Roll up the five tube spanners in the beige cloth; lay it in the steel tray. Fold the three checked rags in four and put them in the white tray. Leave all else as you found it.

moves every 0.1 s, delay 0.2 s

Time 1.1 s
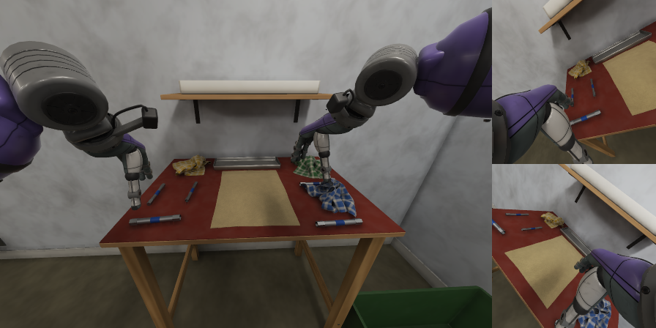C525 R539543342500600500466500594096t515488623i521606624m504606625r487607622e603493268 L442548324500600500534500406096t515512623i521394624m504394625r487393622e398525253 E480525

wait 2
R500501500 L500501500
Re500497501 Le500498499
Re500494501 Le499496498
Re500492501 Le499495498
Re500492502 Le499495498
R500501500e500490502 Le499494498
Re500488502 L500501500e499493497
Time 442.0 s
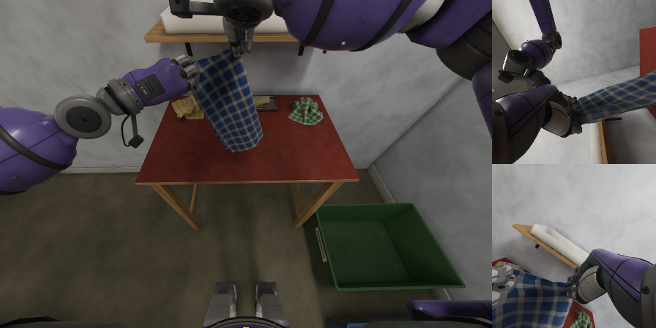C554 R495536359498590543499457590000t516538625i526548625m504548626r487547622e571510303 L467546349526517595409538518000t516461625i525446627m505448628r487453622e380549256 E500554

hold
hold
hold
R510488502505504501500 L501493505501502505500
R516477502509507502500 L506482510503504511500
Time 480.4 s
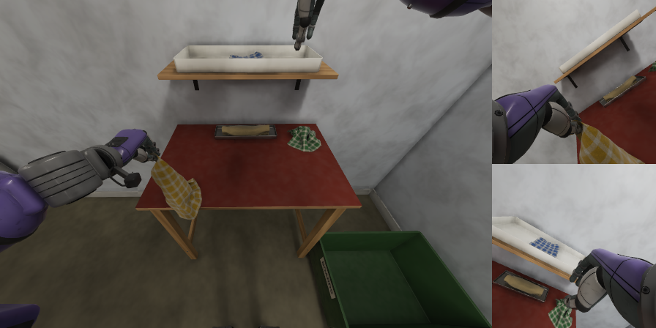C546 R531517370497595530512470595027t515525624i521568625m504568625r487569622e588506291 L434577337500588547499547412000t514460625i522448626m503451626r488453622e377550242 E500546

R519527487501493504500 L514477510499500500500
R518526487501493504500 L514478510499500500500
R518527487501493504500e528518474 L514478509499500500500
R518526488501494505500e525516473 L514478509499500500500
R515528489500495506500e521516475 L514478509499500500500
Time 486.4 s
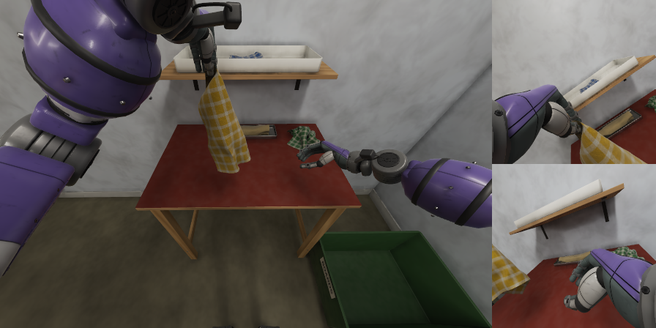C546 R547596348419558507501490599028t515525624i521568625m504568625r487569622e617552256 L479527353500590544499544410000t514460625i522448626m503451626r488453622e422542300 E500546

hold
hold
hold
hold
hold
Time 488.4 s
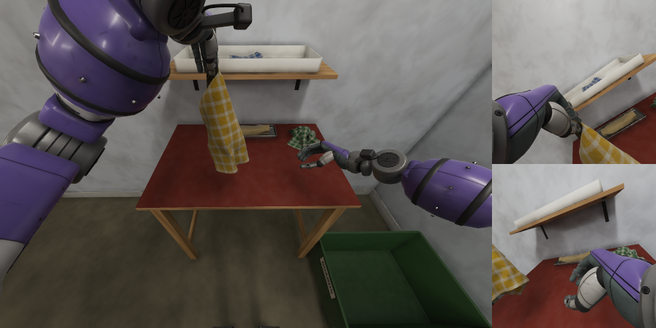C546 R547596348419558507501490599028t515525624i521568625m504568625r487569622e617552256 L480527354498590544504544410000t514460625i522448626m503451626r488453622e424542301 E500546

L506501506501490501500
L505502506501490500500
L506502506500490500500e508484504
L506502506500490500500e501471503
L505501506501490501500e499465502
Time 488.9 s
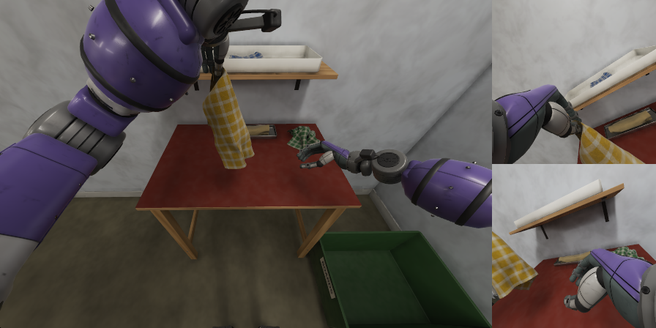C546 R547596348419558507501490599028t515525624i521568625m504568625r487569622e617552256 L483528357489589544522545413000t514460625i522448626m503451626r488453622e432539304 E500546

L505502506501490500500e502465501
L505502506500490500500e506468500
L505501506500490500500e509470499
L506502506500490500500e512473499
L506502506500490500500e514475499
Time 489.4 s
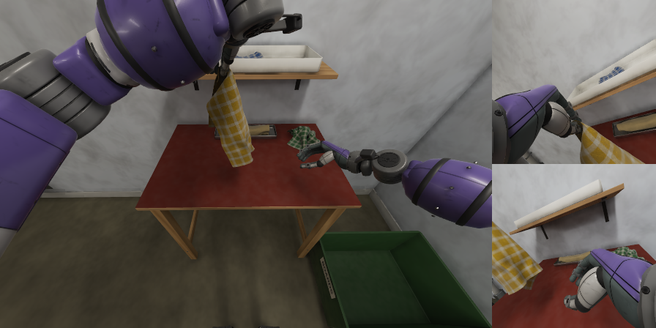C546 R547596348419558507501490599028t515525624i521568625m504568625r487569622e617551256 L485529361480589541537546419000t515460625i522448626m503451626r488453622e434523305 E500546

L506502506500491500500e516479499
L505501506501491500500e517482498
L505501506501490500500e519483498
L505501506501490500500e521485498
L505502506500490500500e521488498
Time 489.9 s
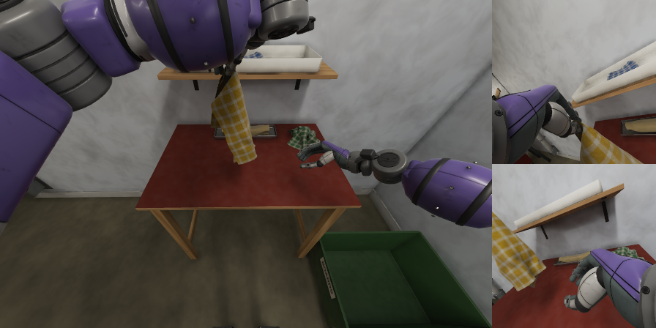C546 R547596348419558507501490599028t515525624i521568625m504568625r487569622e617552256 L488530364473588538550547428000t515460625i522448626m503451626r488453622e441511304 E500546

L506500506501490500500e523489497
L506503506500490501500e524493497
L505502506500491501500e524495498
L505502507501491500500e525497498
L505501507501490500500e524499496
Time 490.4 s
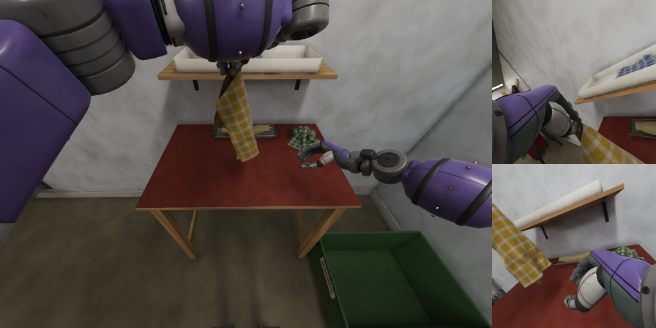C546 R547596348419558507501490599028t515525624i521568625m504568625r487569622e617551256 L490531367466588533563548438000t515460625i522448626m503451626r488453622e453505303 E500546

L505500505501492500500e523500497
L504502503500494500500
hold
hold
hold
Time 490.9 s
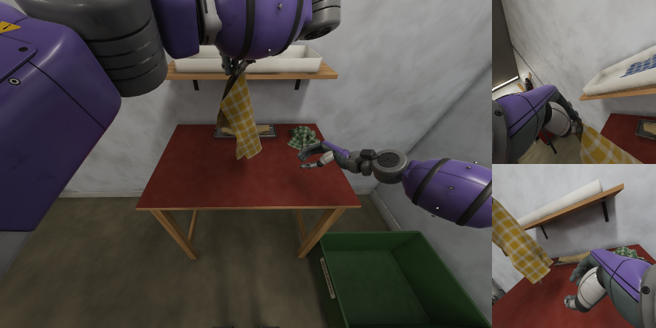C546 R547596348419558507501490599028t515525624i521568625m504568625r487569622e617551256 L492532369461588528571548448000t515460625i522448626m503452626r488453622e465504301 E500546

hold
hold
hold
hold
hold
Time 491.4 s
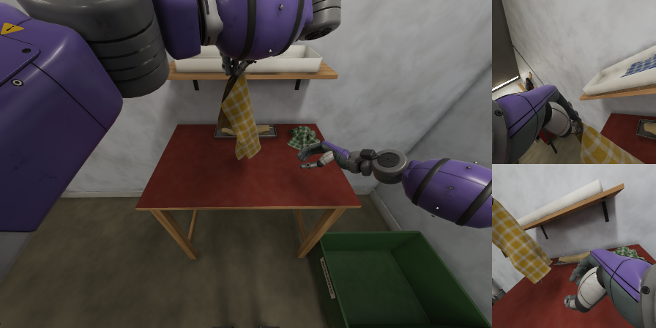C546 R547596348419558507501490599028t515525624i521568625m504568625r487569622e617551256 L492532369461588529571548448000t515460625i522448626m503452626r488453622e465505301 E500546

hold
hold
hold
hold
hold
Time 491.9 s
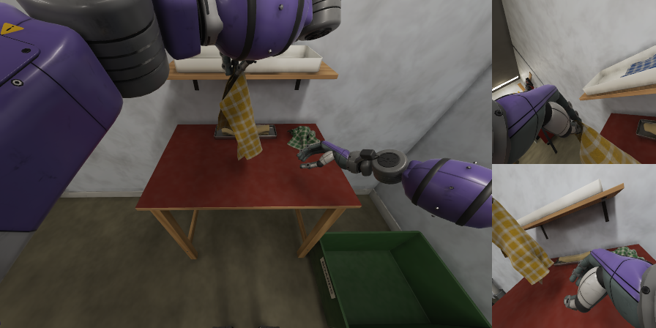C546 R547596348419558507501490599028t515525624i521568625m504568625r487569622e617551256 L492532369461588529571548448000t515460625i522448626m503452626r488453622e465505301 E500546

hold
hold
hold
hold
hold
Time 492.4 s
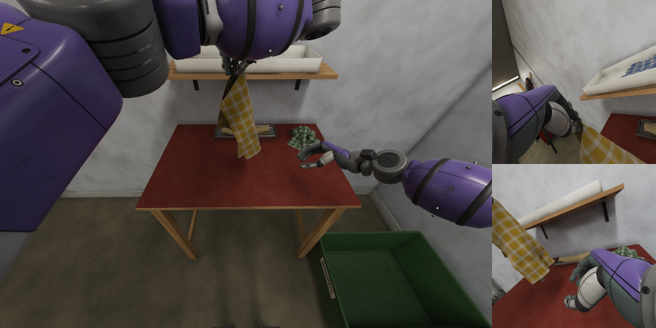C546 R547596348419558507501490599028t515525624i521568625m504568625r487569622e617551256 L492532369461588529571548448000t515460625i522448626m503452626r488453622e465505301 E500546

hold
hold
hold
hold
hold
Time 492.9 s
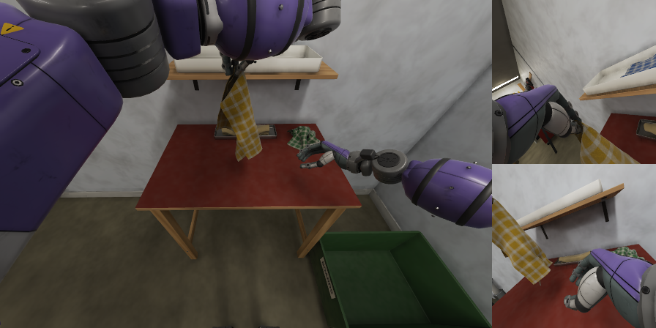C546 R547596348419558507501490599028t515525624i521568625m504568625r487569622e617551256 L492532369461588529571548448000t515460625i522448626m503452626r488453622e465505301 E500546

hold
hold
hold
hold
hold
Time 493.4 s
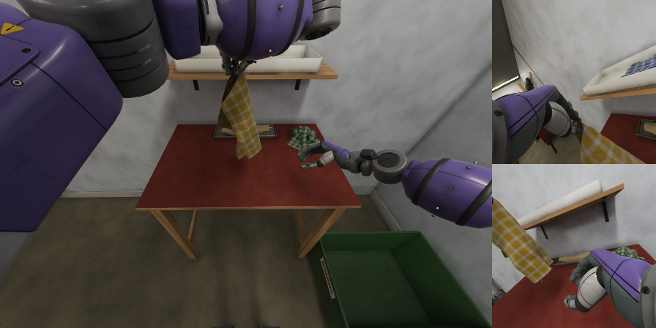C546 R547596348419558507501490599028t515525624i521568625m504568625r487569622e617551256 L492532369461588529571548448000t515460625i522448626m503452626r488453622e465505301 E500546

hold
hold
hold
hold
hold
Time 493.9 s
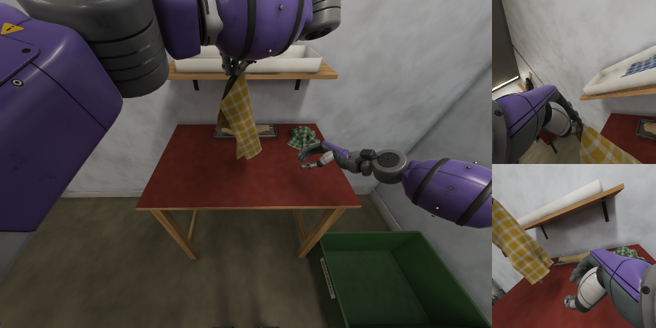C546 R547596348419558507501490599028t515525624i521568625m504568625r487569622e617551256 L492532369461588529571548448000t515460625i522448626m503452626r488453622e465505301 E500546

hold
hold
hold
hold
hold
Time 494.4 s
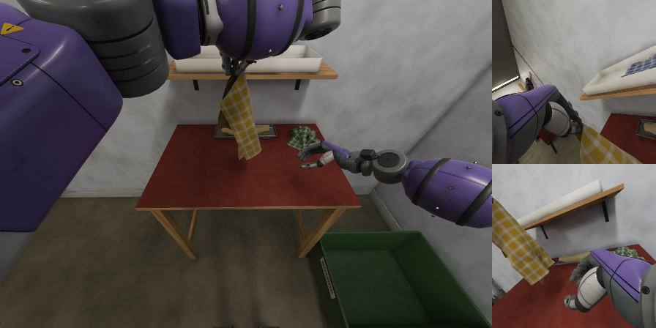C546 R547596348419558507501490599028t515525624i521568625m504568625r487569622e617551256 L492532369461588529571548448000t515460625i522448626m503452626r488453622e465505301 E500546

hold
hold
hold
hold
hold
